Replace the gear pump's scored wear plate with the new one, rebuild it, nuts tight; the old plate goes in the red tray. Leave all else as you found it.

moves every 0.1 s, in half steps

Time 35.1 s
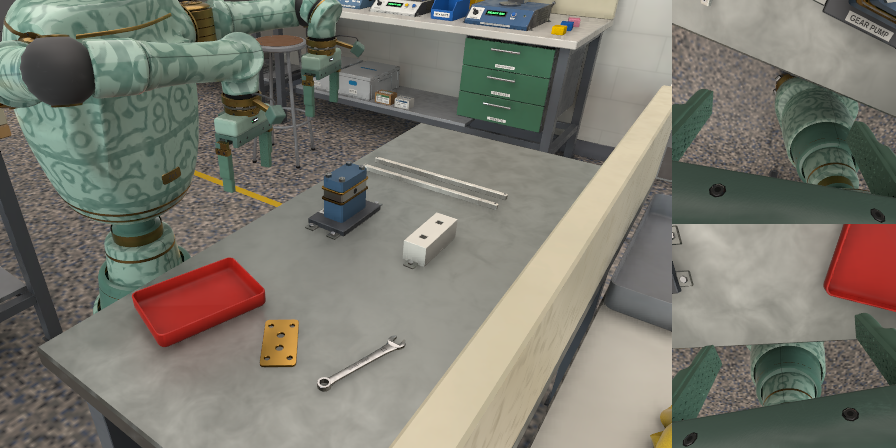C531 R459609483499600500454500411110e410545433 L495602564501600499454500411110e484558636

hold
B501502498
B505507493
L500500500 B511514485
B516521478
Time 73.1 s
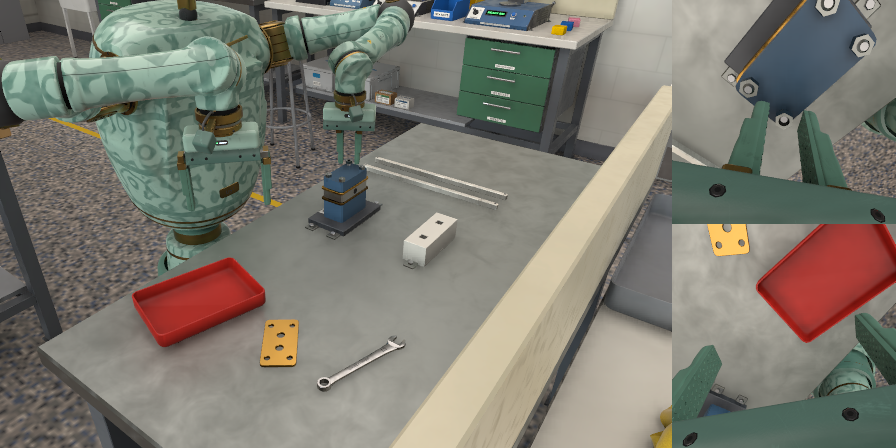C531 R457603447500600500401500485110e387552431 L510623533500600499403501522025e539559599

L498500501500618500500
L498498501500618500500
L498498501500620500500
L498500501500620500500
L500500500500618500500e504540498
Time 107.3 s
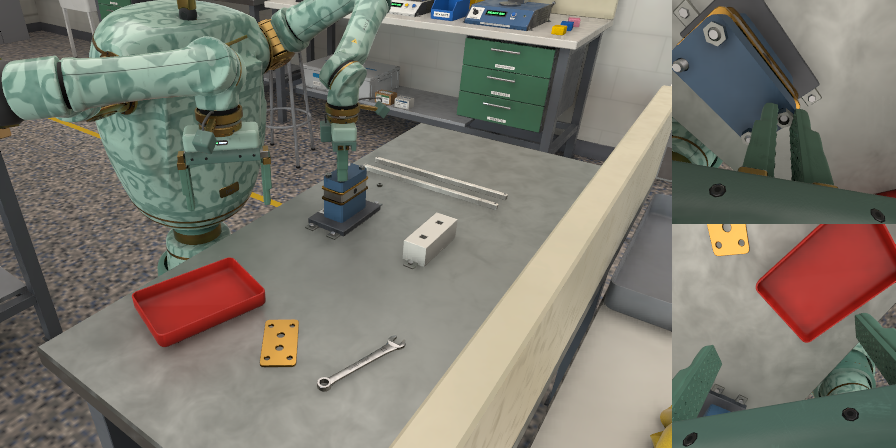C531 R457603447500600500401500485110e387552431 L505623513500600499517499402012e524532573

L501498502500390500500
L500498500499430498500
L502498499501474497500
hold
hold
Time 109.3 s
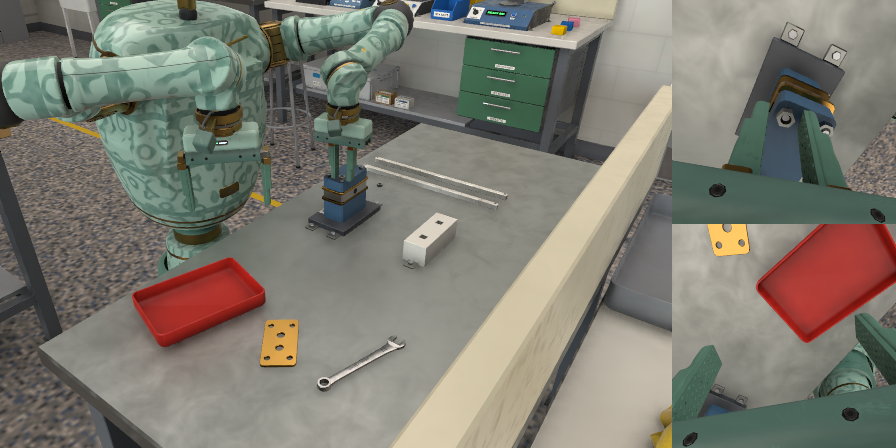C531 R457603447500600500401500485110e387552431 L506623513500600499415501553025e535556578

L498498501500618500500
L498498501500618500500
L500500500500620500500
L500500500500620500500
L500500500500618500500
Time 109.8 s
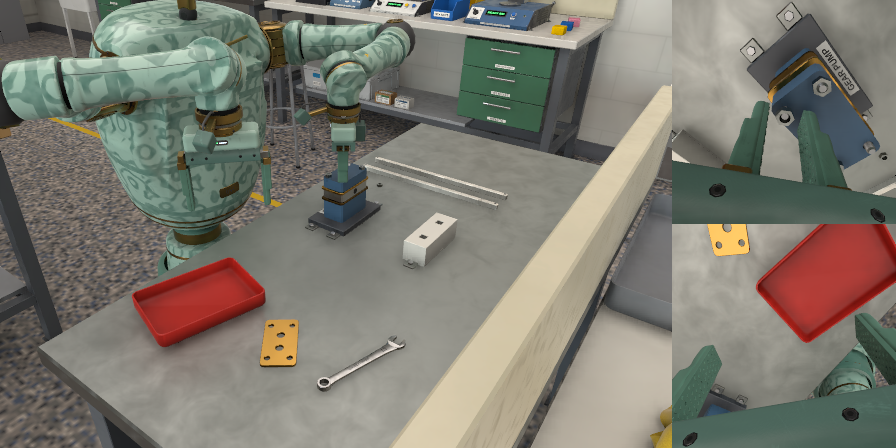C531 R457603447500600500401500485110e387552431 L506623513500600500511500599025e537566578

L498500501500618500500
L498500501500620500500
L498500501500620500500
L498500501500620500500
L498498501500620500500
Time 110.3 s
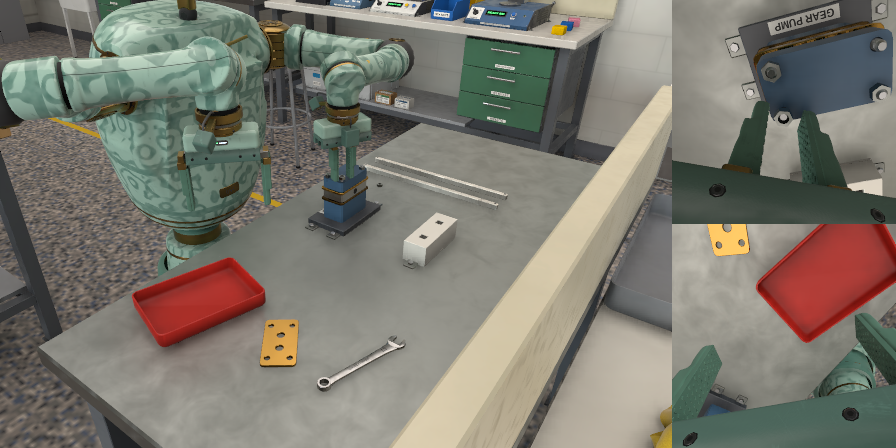C531 R457603447500600500401500485110e387552431 L506623513501600500594499533025e537577577

L500498500500618500500e495548496
L500500500500618500500
L500502500500620500500
L498500501500620500500
L498498501500610500475
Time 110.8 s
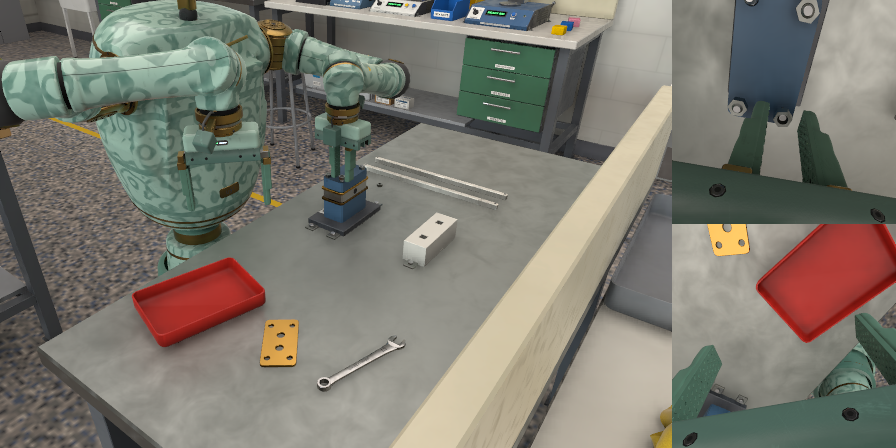C531 R457603447500600500401500485110e387552431 L506623513501600499572499430025e535589576

L500498500500568500500
L503500501500524500500
L502500499500504500500
L502500499499490498500
L502500499499448498500e504488503
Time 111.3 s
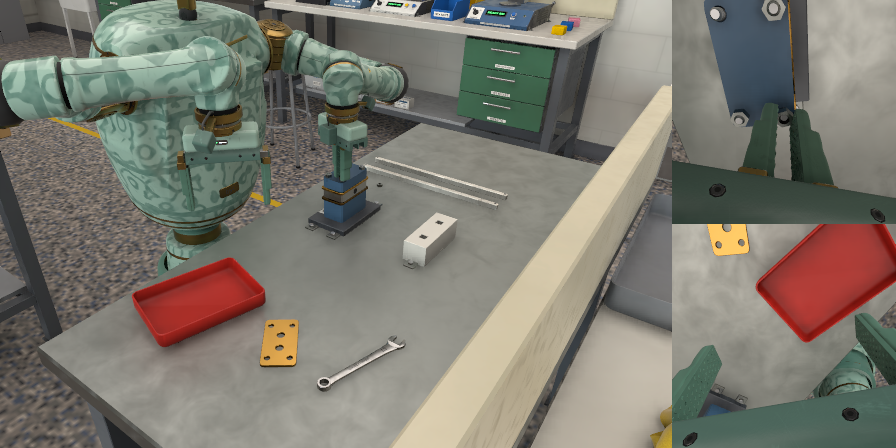C531 R457603447500600500401500485110e387552431 L505623513501600499561499421012e535591575

L502500499500404500500
L503500501500382500500
L501500502501378497500
L501500502501376497500e506456503
L501500502500376500500
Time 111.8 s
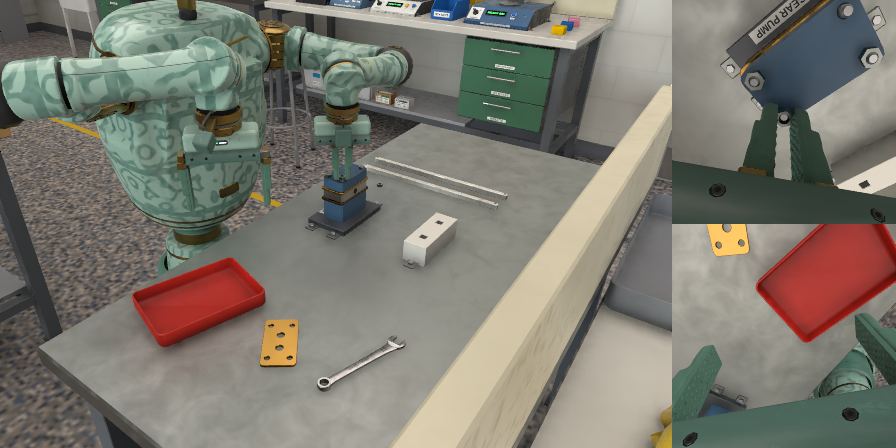C531 R457603447500600500401500485110e387552431 L505623513501600500599499517012e537581577

L501500502500378500500
L501500502502380499500
L500500500502380499500
L500500500500380500500
L500500500500380500500
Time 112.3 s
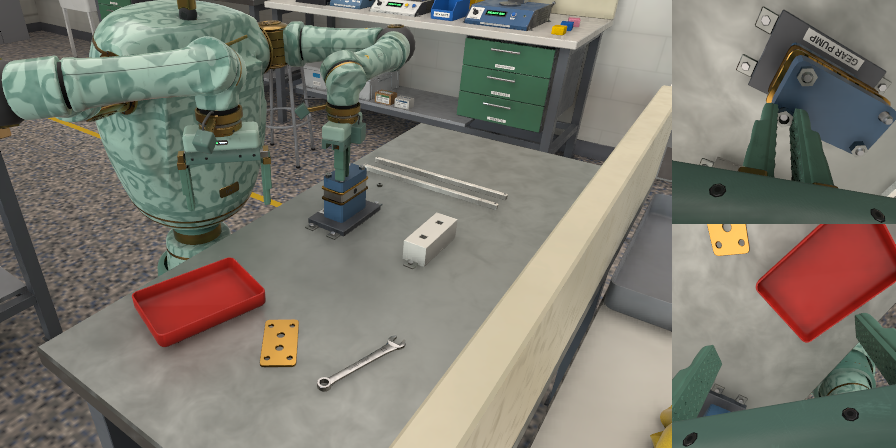C531 R457603447500600500401500485110e387552431 L505623513500600499527501596012e538569578

L501500502502380499500
L501500502502380499500
L500500500502382499500
L500500500502382499500e494468497
L500500500500380500500
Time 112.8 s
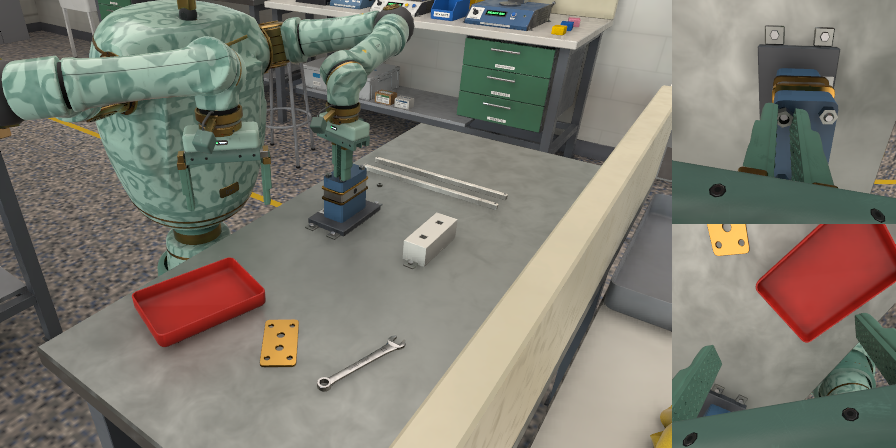C531 R457603447500600500401500485110e387552431 L505623513500600500425500567012e536559578

L500500500500380500500
L500500500502380499500
L500500500502380499500
L500500500500380500500
L501500502499380498500
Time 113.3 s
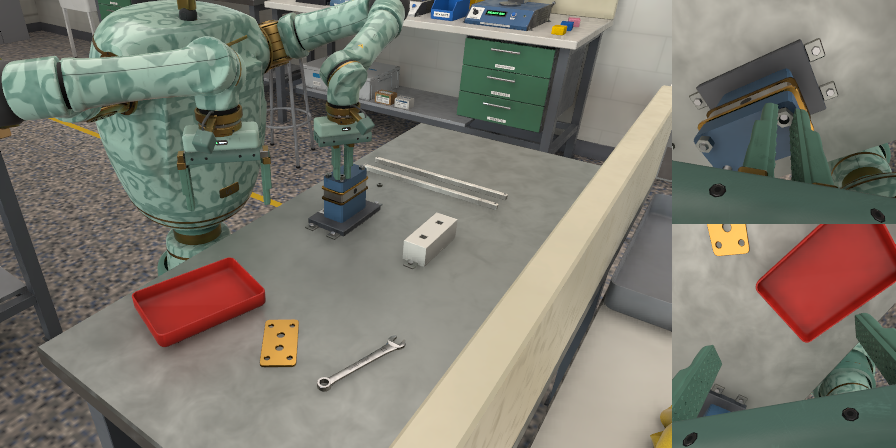C531 R457603447500600500401500485110e387552431 L505623513500600499408499461012e533548577

L503500501499382498500
L503498501502382499500
L503496501502380499500
L502494499499380498500
L502492499499382498500
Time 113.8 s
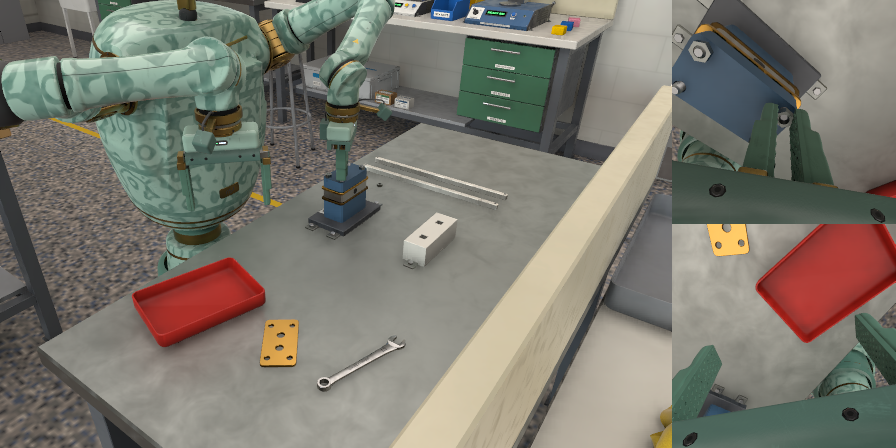C531 R457603447500600500401500485110e387552431 L505623513500600499495499400012e526536574

L503492501499380498500e456444485
L503490501501388497500
L503490501501430497500
hold
L498498501
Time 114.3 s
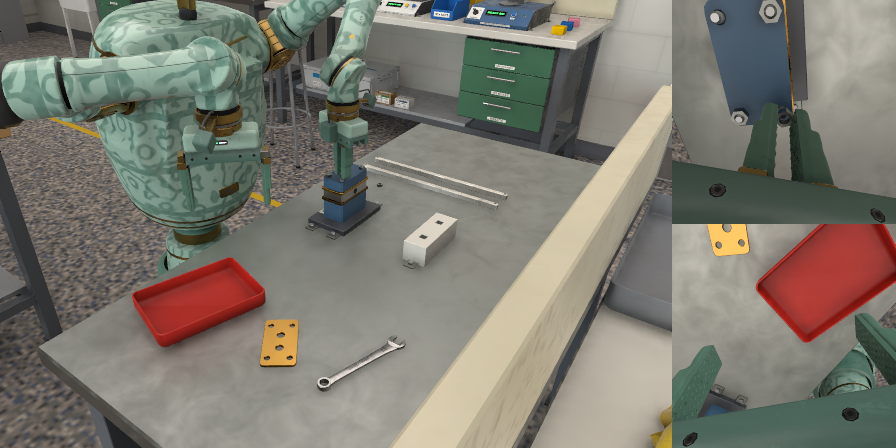C531 R457603447500600500401500485110e387552431 L506621513501600499556499417012e518526571

L498500501500500500500
hold
hold
L506482508500516500500
L519470519500536500500
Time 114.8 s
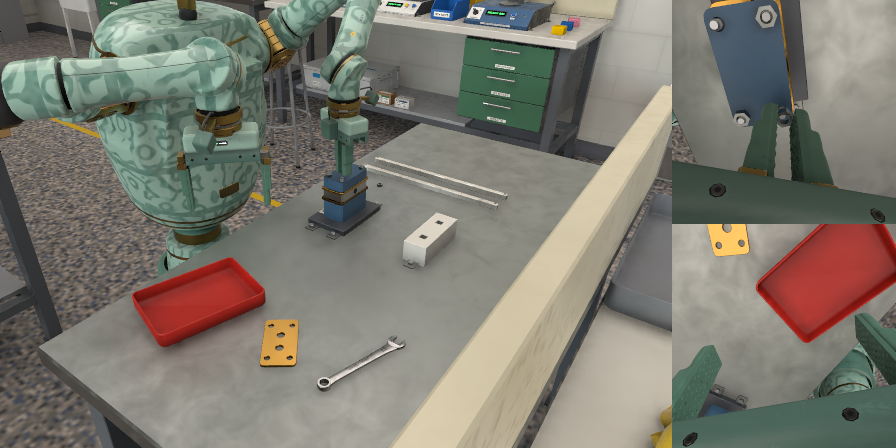C531 R457603446500600500401500485110e387552431 L507619514501600499549499413012e518526573

L541478539501562502500e552534568
L563494559501584502500e577572595
L579504569500596500500e575588608
L581506573500598500500
L579506573500600500500
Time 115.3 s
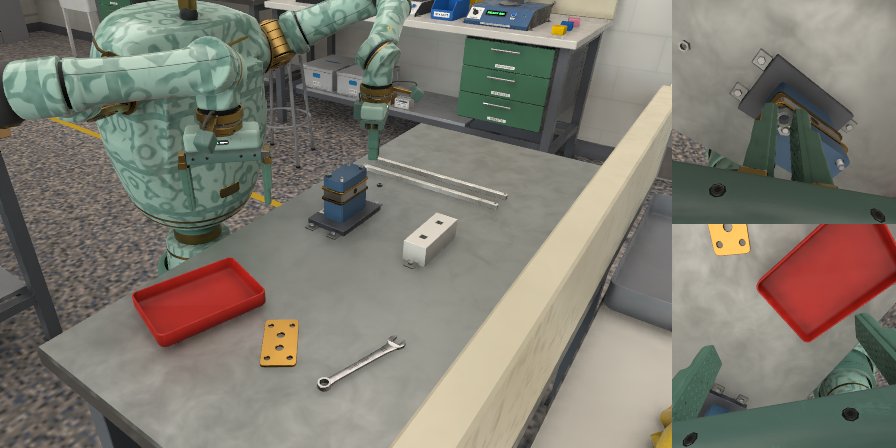C531 R457603447500600500401500485110e387552431 L525618530500600498470498405012e534542597

L578508572502600499500
L578520570501600497500
L573536566500600500500
L561558556500600500500
L547578543501600497500
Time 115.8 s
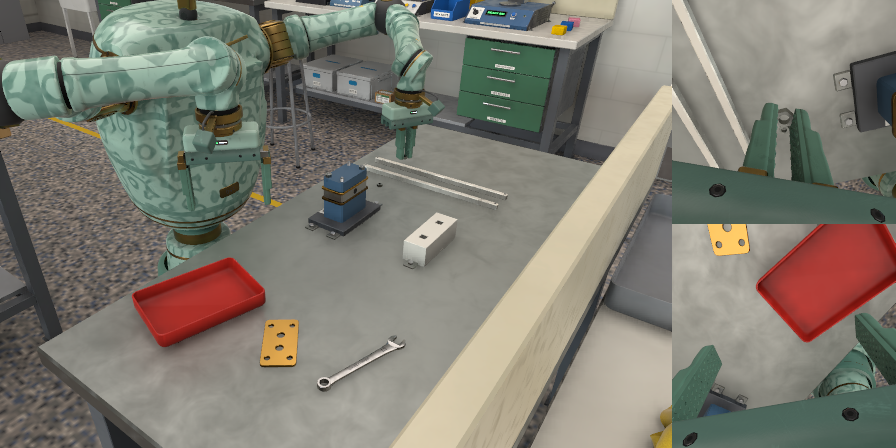C531 R457603447500600500401500485110e387552431 L544628547499600499405499468012e537559618

L527592526501600497500
L514596513499596498500
L505582504497578499500e504540491
L500562500500556500500
L496542497500530500500
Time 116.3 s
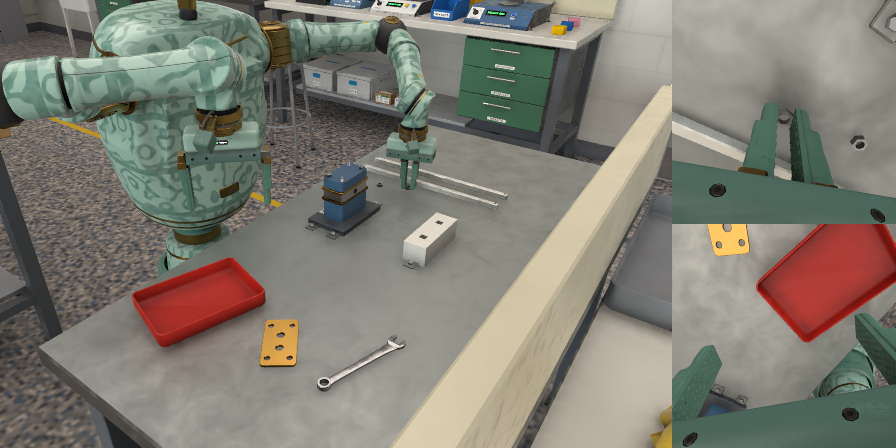C531 R457603447500600500401500485110e387552431 L547650550500600500407500537012e538572619

L496528497
L498514501
hold
hold
L500500500500500500513
